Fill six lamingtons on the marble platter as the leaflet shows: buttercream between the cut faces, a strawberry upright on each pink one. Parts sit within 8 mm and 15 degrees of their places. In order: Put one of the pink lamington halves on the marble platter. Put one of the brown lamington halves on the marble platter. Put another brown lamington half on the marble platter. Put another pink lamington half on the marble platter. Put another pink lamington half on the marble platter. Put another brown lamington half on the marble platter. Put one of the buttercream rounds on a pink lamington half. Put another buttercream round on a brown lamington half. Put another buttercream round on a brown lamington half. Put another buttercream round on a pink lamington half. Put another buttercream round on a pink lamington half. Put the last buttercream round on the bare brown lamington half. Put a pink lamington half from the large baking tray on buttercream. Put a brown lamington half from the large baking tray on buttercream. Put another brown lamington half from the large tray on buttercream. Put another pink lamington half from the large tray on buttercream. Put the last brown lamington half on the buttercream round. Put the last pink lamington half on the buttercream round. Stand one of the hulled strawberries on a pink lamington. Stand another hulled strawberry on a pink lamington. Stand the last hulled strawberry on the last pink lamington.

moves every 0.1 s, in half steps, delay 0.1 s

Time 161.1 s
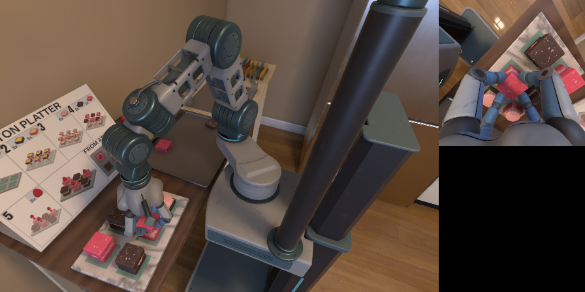C541 R455643335500600500405500531043t500470657i531500657m500532657r468500657e495543384

R500510500t500499500i501500500m500501500r499500500
Rt500497500i503500500m500503500r497500500
Rt500495500i505500500m500505500r495500500
Rt500490500i509500500m500509500r491500500
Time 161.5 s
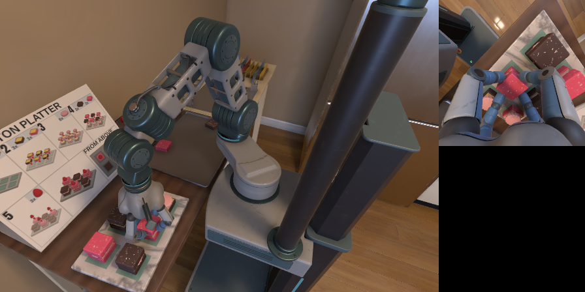C541 R455645335500600500405500531048t500467657i534500657m500534657r466500657e494543383

Rt500492500i506500500m500506500r493500500
Rr496500500
Rt500499500
R500494500i501500500
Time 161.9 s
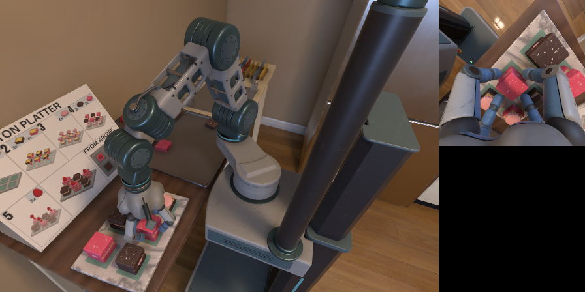C541 R455645335500600500405500531063t500459657i540500657m500541657r459500657e495543383

R500484500
R501468506
R503452514500502500500
R512454539500504500500
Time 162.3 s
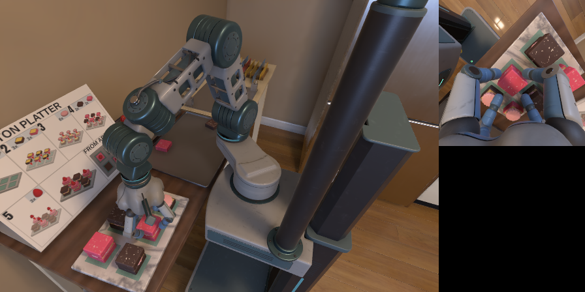C541 R456640335500600500405500531063t500459657i541500657m500541657r459500657e496542385

R522474572500506500500
R531492597502506499500t500501500i498500500m500498500r502500500e563486559
R533500605501508497500t500504499i493500498m500493498r507500498e568490556
R535504604501510497500t500501500i499500500m500498500r502500500
